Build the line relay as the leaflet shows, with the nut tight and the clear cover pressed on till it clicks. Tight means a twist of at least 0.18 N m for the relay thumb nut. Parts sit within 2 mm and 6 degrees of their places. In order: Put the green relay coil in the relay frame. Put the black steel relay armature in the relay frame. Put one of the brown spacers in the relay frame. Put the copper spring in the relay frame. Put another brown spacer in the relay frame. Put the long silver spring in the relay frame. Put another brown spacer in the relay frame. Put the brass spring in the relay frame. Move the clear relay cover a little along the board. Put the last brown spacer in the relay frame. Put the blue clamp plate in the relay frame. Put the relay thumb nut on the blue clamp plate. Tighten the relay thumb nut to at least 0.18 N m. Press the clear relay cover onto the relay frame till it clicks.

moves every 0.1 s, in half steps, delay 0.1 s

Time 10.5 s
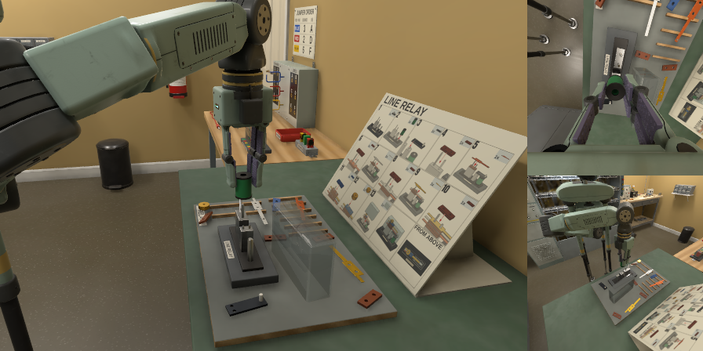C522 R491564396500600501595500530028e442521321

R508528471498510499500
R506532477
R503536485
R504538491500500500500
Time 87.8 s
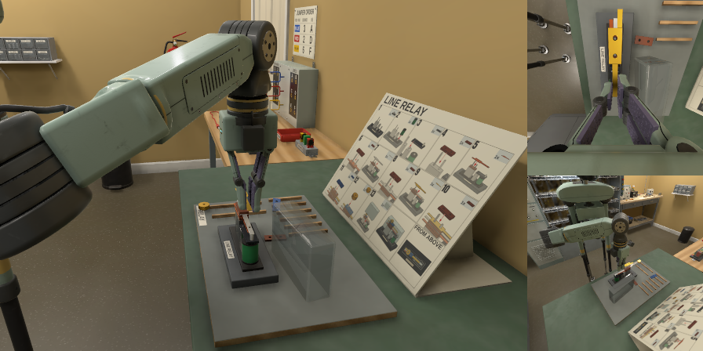C522 R492572394500600501597500523007e447534319

hold
R500500500
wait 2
R500502500502500501500
R500506500
R500508500503500502500
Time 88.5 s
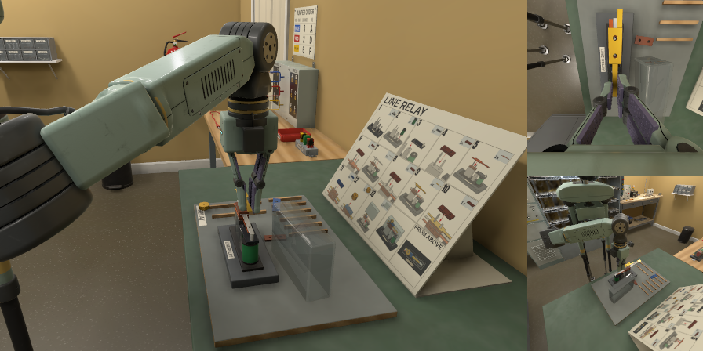C522 R492573394500600502597500522007e447535319

R500508500
R500508500
R500508500
R500506500
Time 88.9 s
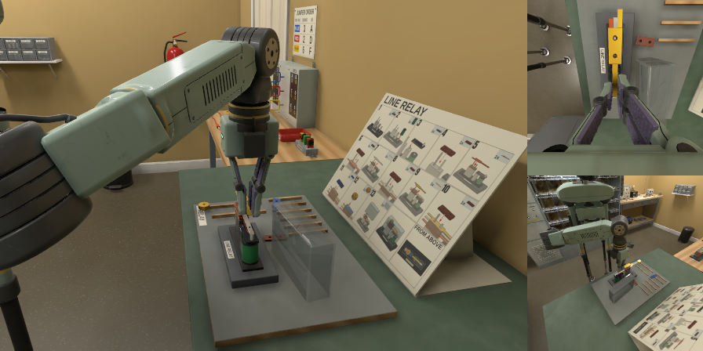C522 R492575394499600503597501522007e447536318

R500508500
R500510500
R500510500
R500510500
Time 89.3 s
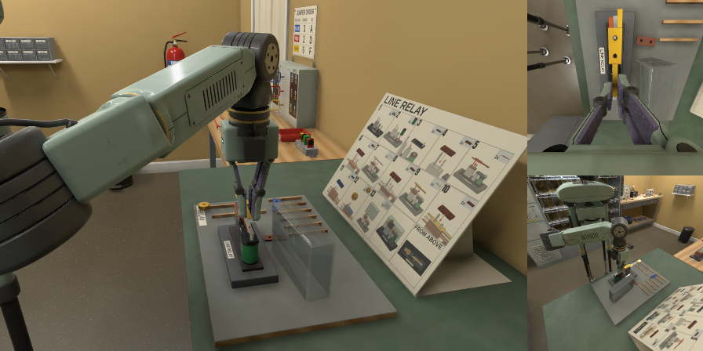C522 R492576394499600503597500522007e447537318

R500510500
R500510500
R500508500
R500508500
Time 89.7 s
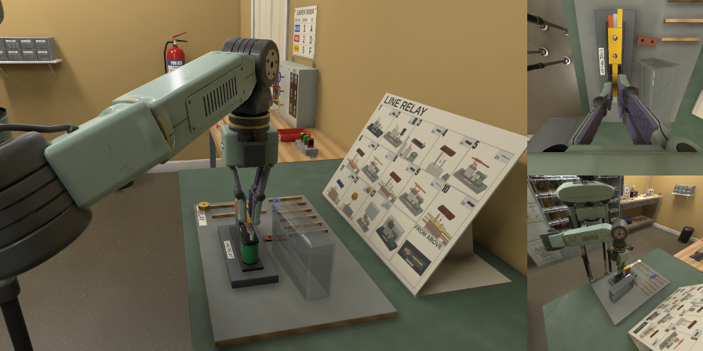C522 R492578394499600503597501522007e447538318

R500506500
R500506500
hold
hold
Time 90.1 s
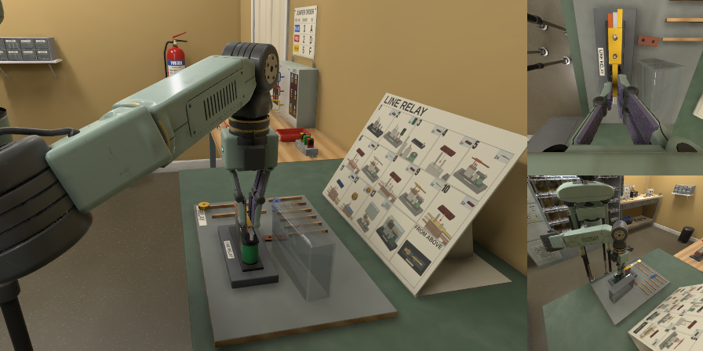C522 R492579394499600503597500522007e447539318

R500500500500500500510
R500500500500500500507
hold
hold
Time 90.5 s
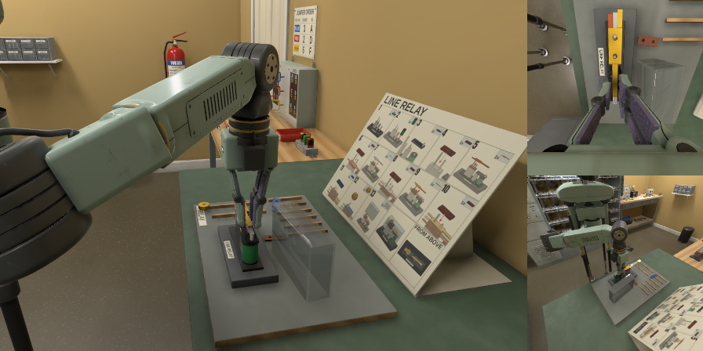C522 R492579394499600503597500522014e447539318

R500498500
R500486500
R507472497498498499540
R533462492498494499540e497456515
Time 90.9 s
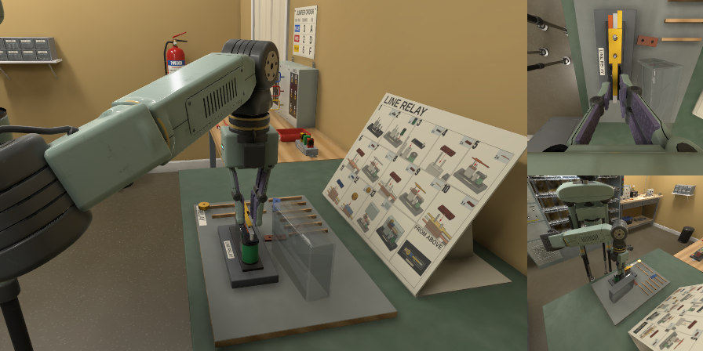C522 R492578394499600503597500522014e447538318

R562460486498490499540e504450525
R584470479497486498540e519474531
R591484477497486498540
R569494483497490498533
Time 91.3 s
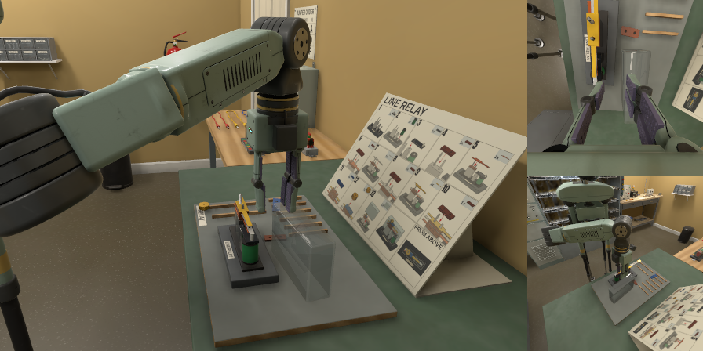C522 R506571391500600501595500530040e449531322

R540498489497494498500
R519498494500496497500
R510500497
R506500499
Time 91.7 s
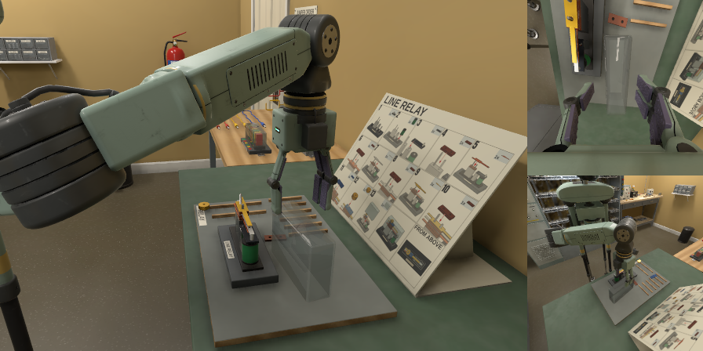C522 R514570389500600501594499534068e452532326

R503500500498500499500
hold
hold
R501510498500500500492
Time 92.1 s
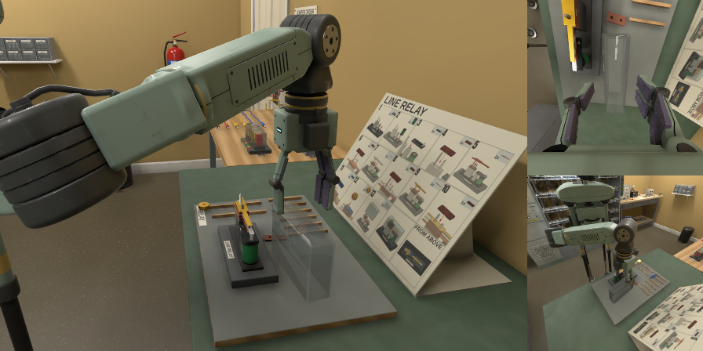C522 R514570389501600500594499534068e453532327

R503522500
R503532500
R503536500500502500500
R501538498
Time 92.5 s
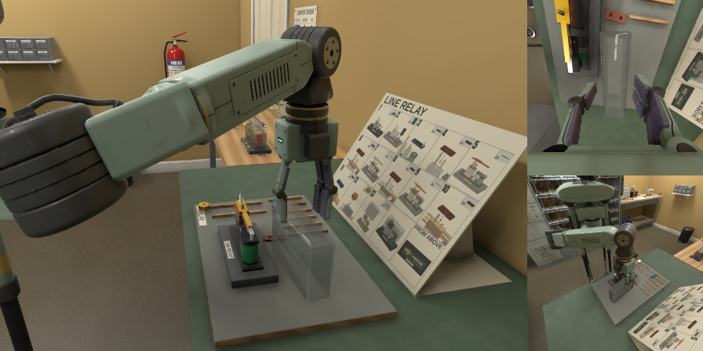C522 R515575389501600500594499534060e453533326

R500538500
R500532500
R500524500
R500514500
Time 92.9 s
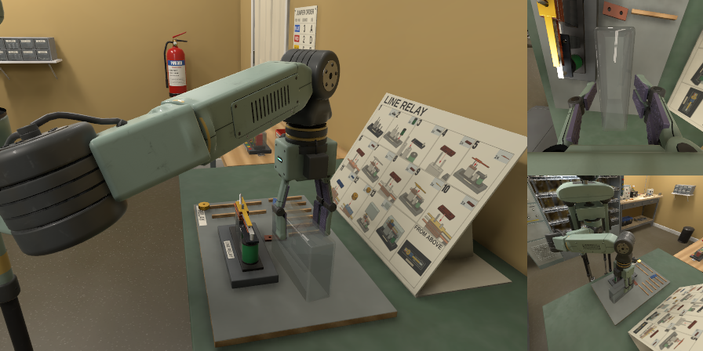C522 R515582389501600500594499533060e453537325

hold
hold
R500498500500500500478
hold
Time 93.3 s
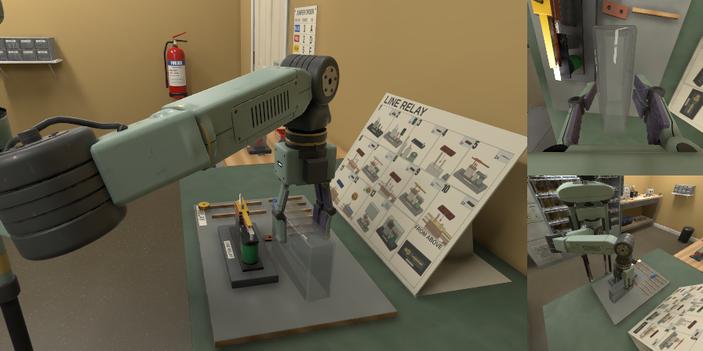C522 R515583389501600500594499533060e453538324

hold
hold
hold
hold
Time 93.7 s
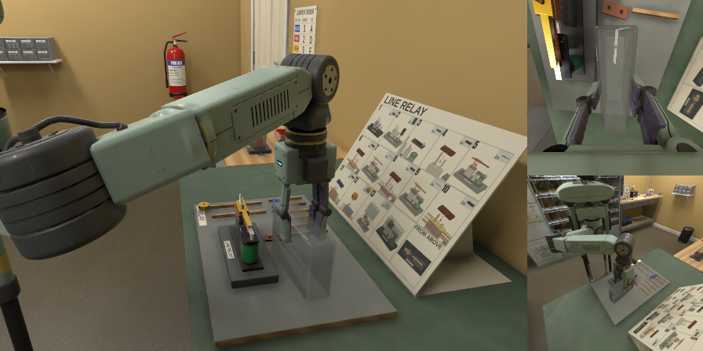C522 R515583389501600500594499533044e453538324

hold
R500502500500500500492
hold
hold
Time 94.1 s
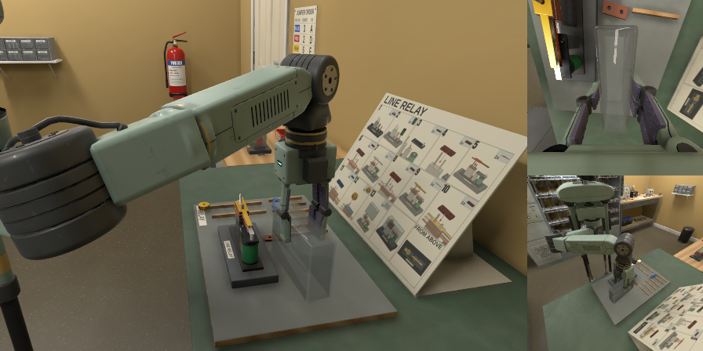C522 R515583389501600500594499533043e453538324

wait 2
R500498500
R503488500
R507476493
R522474476500498500500
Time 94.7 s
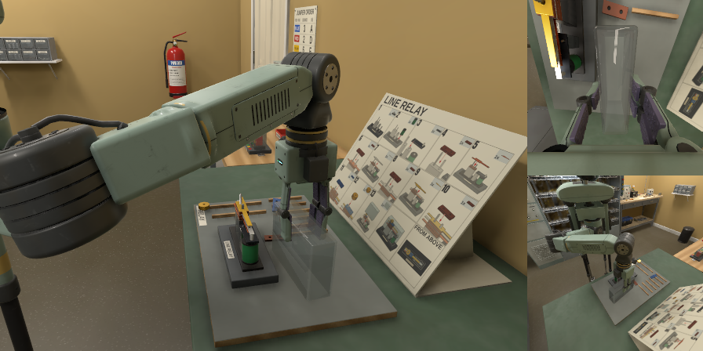C522 R515582388501600500594499533043e453538324

R535480461
R530496465
R517508480
R505512494
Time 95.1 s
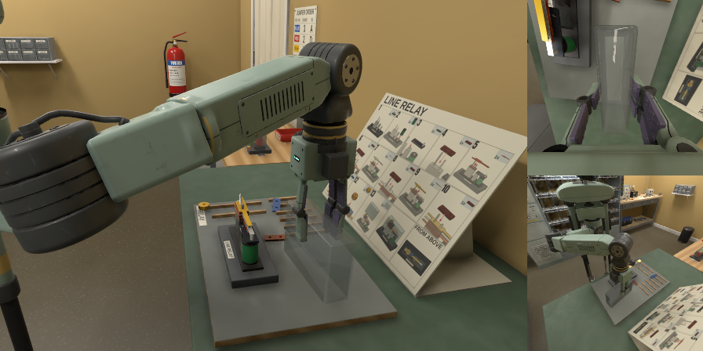C522 R521579382500600500594500534043e453537325

R501508498
R500504500
hold
hold
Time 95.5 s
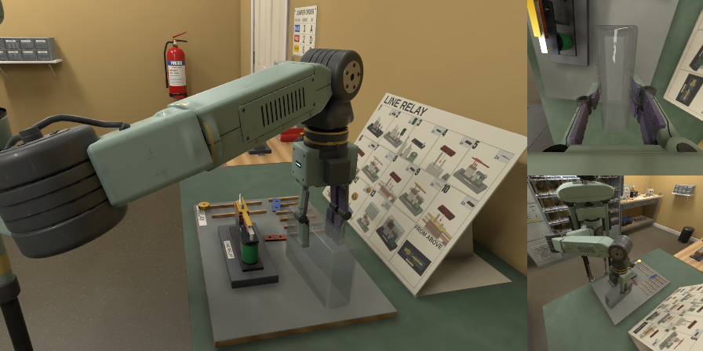C522 R521581382501600500594499534043e453538324

hold
R500502500
R500506500
R500508500
R500508500
R500506500
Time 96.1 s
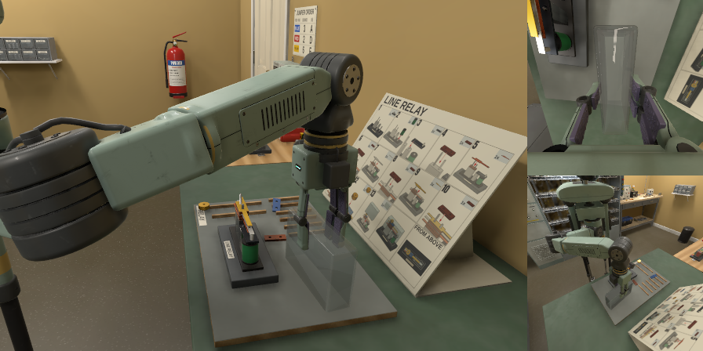C522 R521582382501600500594499534043e453538324

R500506500
hold
R500502500
hold
R500500500
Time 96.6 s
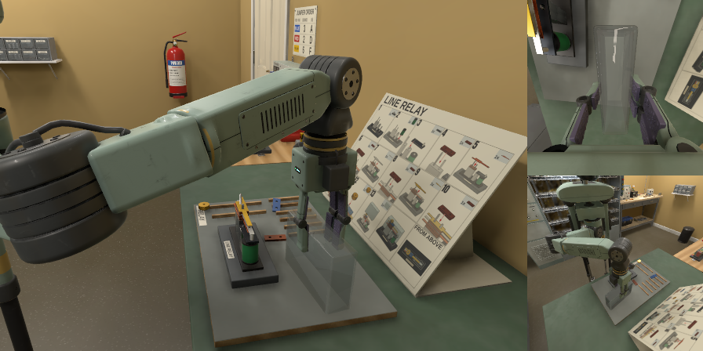C522 R521583382501600500594499534043e453539324

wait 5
R500500500500500500510
R500500500499500502508
hold
hold
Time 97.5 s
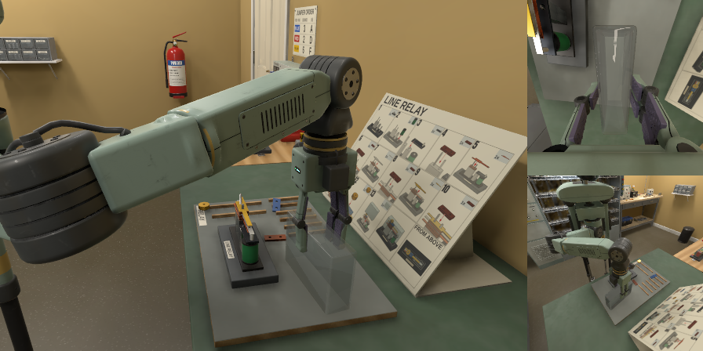C522 R521583382501600500594499534051e453539324

hold
R500492500
R500478500
R498454503
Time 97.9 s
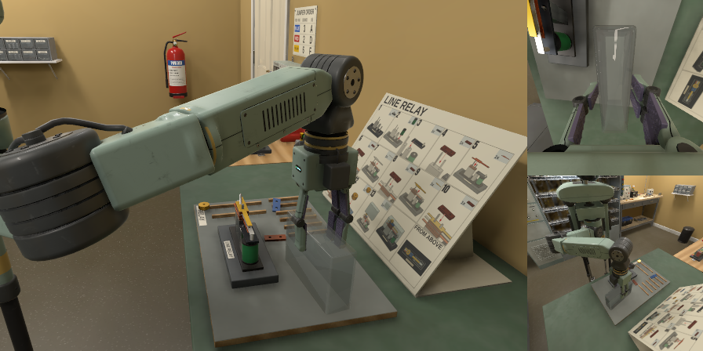C522 R521582382500600499594500534052e453538324

R496426509500500500485
R490422520500504500500
R485436531500512500500
R484462536500532500500
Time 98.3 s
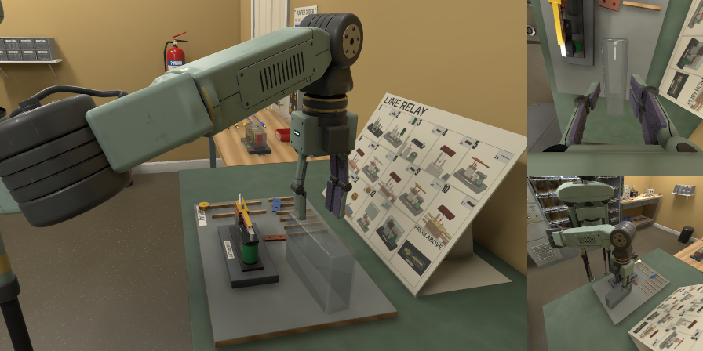C522 R519567385501600500595500531041e454530329

R484480533502558501500
R486494529502574501500
R485500531500578500500
R482504539500578500500
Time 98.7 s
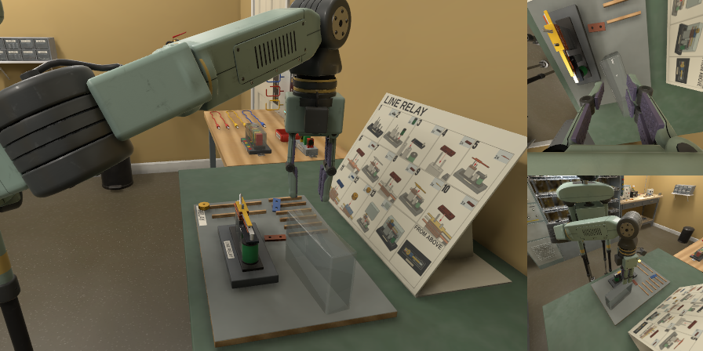C522 R516564392500600500599500485037e453525331

R478508544502578501500
R478514548502580501500e502488514
R478516548500580500500e511504513
R479518546500580500500e512506511
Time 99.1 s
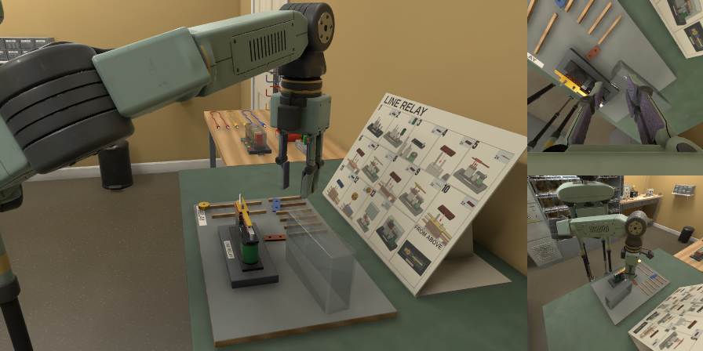C522 R512566400500600500580500440037e453522334

R481518540502578501500e516514509
R483520534502578501500e511510508
R485522531500578500500e509506509
R485536534500566500500e516520509
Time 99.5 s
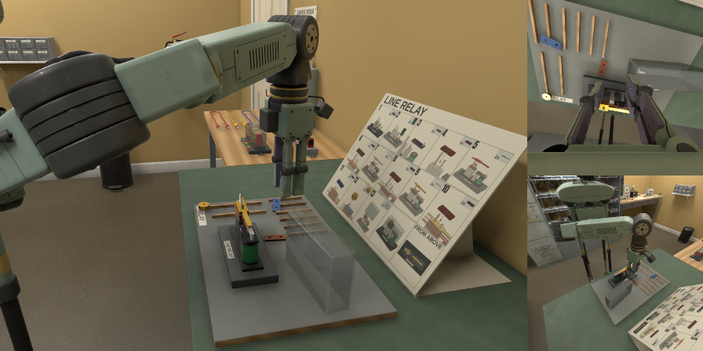C522 R508570408500600500535501406037e456524336

R481558540500548500500e521532508
R483582537500528500500e520540502
R489590522
R495578511
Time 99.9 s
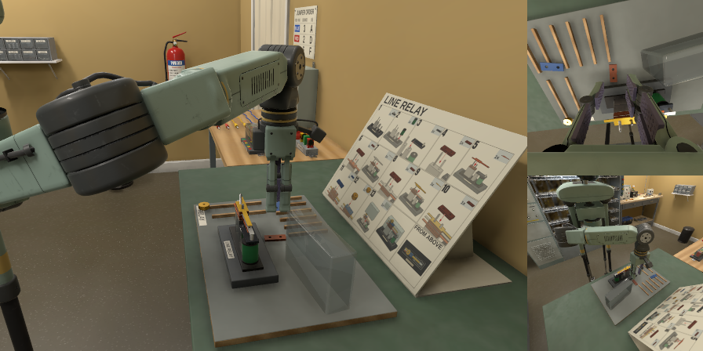C522 R505583416500600500506500400037e460529338

R498552503
R500526500
R498512499
R501504498
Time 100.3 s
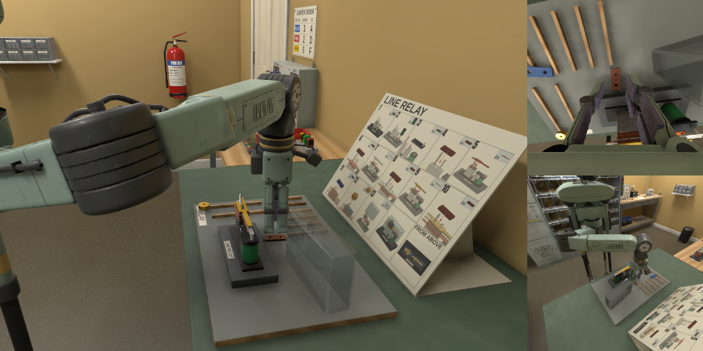C522 R504593416500600500506500400037e461535337

hold
hold
R500500500
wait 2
R502510501500496500491
R504518501500492500500
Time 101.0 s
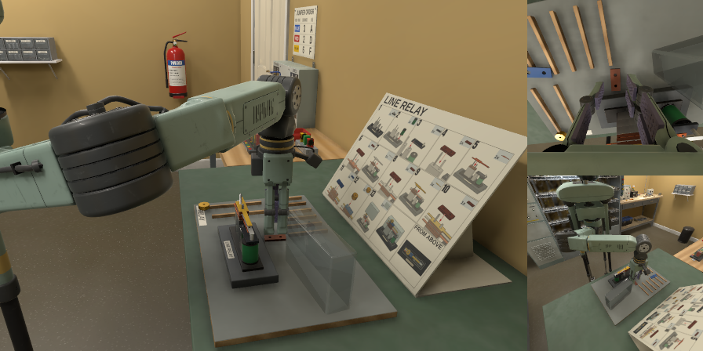C522 R505594416500600500507500400037e461535337

R504524501500492500500
R503522500
R501520498
R501516498500500500484
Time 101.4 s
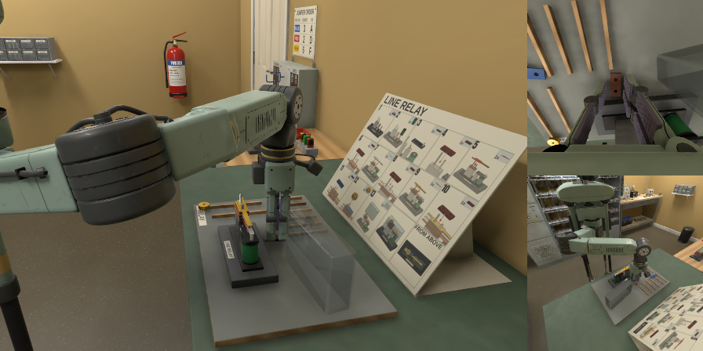C522 R505598416500600500511500401028e462537337

R500510500
hold
hold
hold
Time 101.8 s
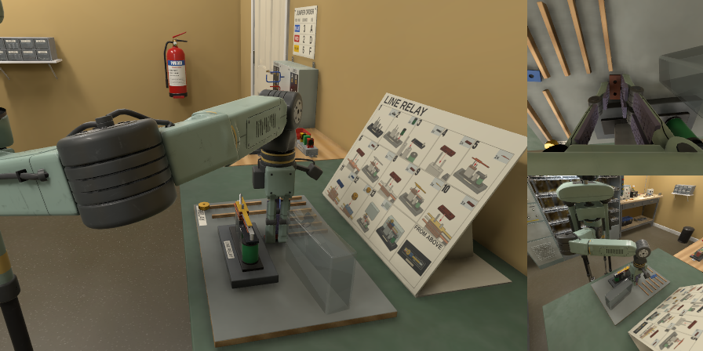C522 R505600416500600500511500401018e462538337

hold
R500500500500500500490
hold
hold
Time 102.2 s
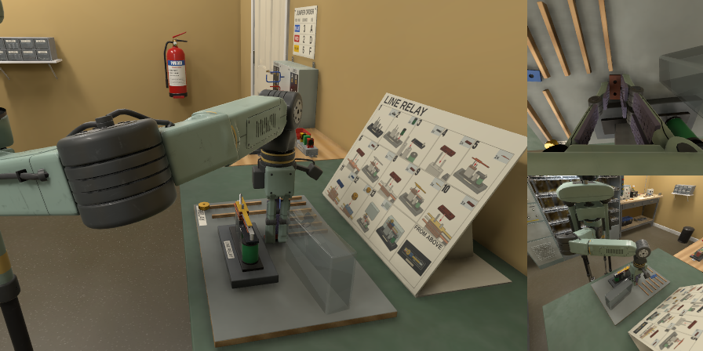C522 R505600416500600500511500401018e462538337

hold
hold
R500488500
R500472500
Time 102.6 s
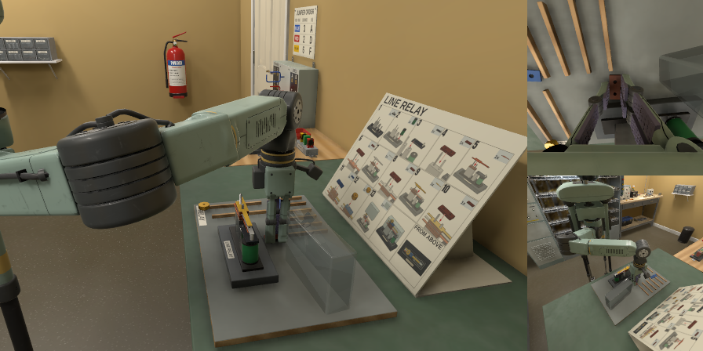C522 R505599416500600500511500401017e462538337

R500444500
R500420500
R497400498
R495392496500496500500
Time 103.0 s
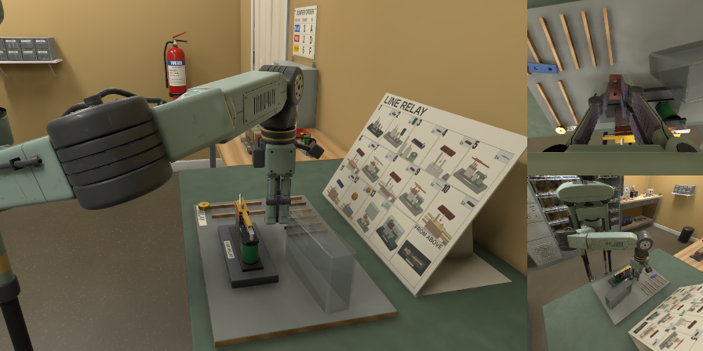C522 R505584416500600500511500401017e460531338

R486412495500476500500
R480448493500454500500
R480474490499436502500
R480486490500428503500
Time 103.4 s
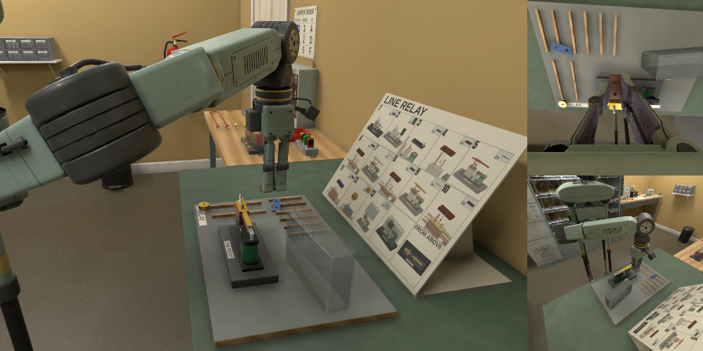C522 R502571415501600500532500405017e458526338

R479492492500424503500
R477494491500426500500
R475496490500424500500
R474496489500424500500
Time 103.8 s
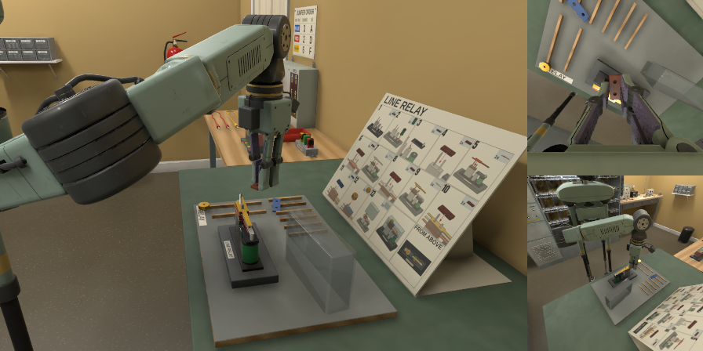C522 R498569413500600501576501435017e458530335

R474498489500424500500e491502486
R475498490500426500500e489500485
R477498488500428500500e491502486
R480500490499430502500e487490488
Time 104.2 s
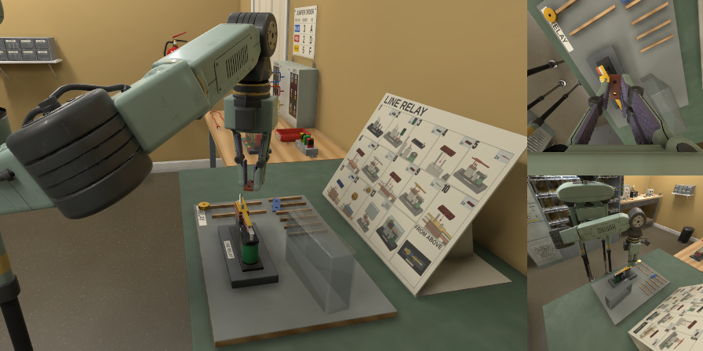C522 R492569411500600500599500483017e457532332

R485500494499440502500e490490493
R488502496500454500500e496502495
R491510496500476500500
R494516495500492500500
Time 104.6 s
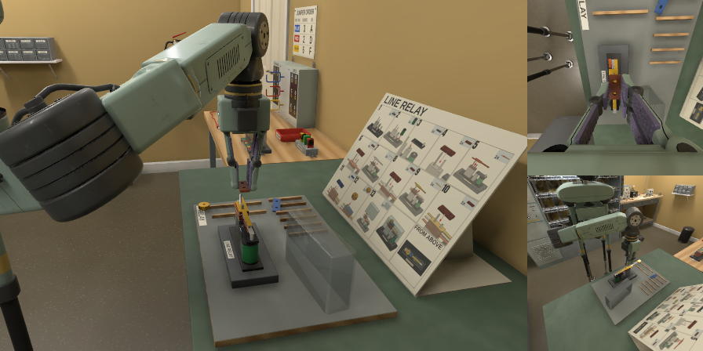C522 R489569409500600500598500522017e455532330

R494514498
R497508500
hold
hold
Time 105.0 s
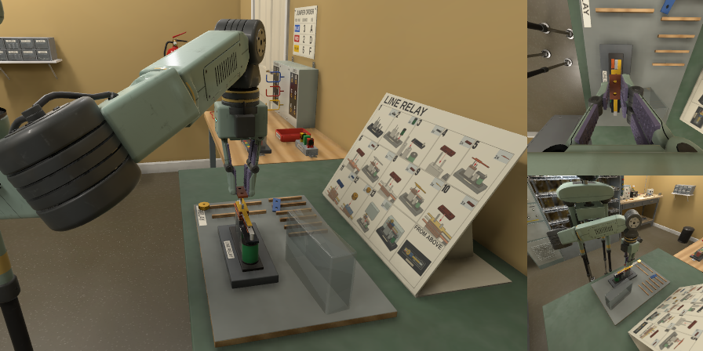C522 R488572409500600500597500523017e455533329

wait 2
R500504500
R503506500498502499500
R503508500
R500506500
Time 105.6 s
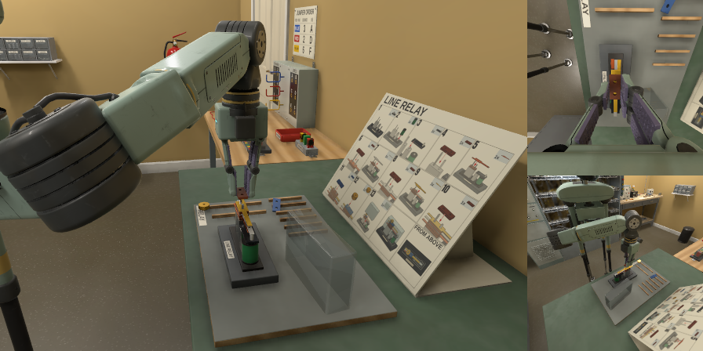C522 R489572409500600500597500523017e455533329

R500506500
R500506500
R500510500
R500512500
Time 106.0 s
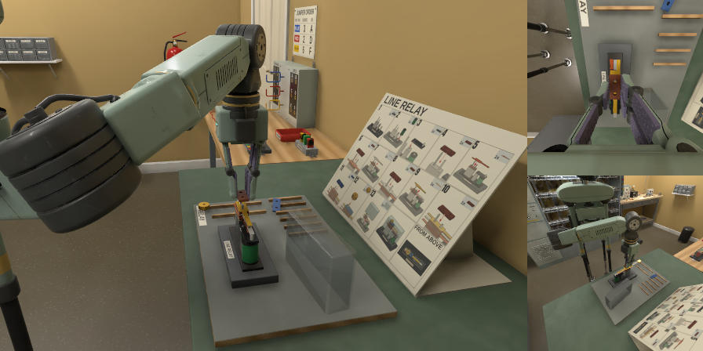C522 R489573409500600499598500522017e455534329

R500512500
R500512500
R500512500
R500512500
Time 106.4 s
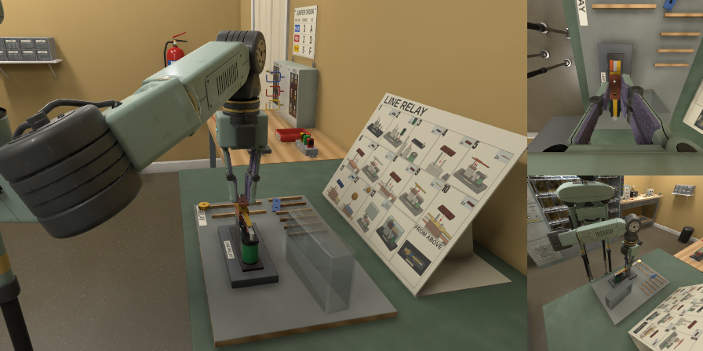C522 R489576409500600499597500522017e455535328

R500508500
R500506500
hold
hold
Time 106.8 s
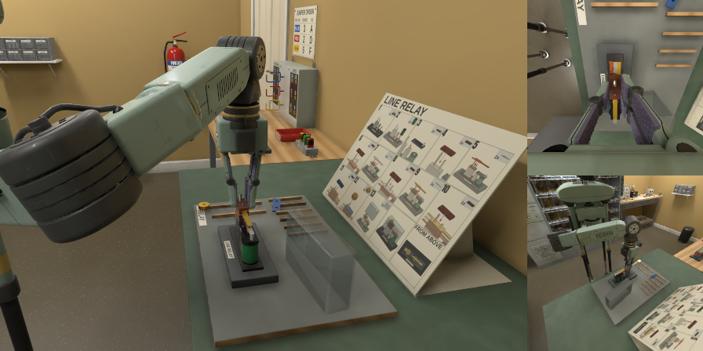C522 R489578409500600499597500522017e455536328

hold
R500500500500500500510
R500500500500500500506
hold
hold
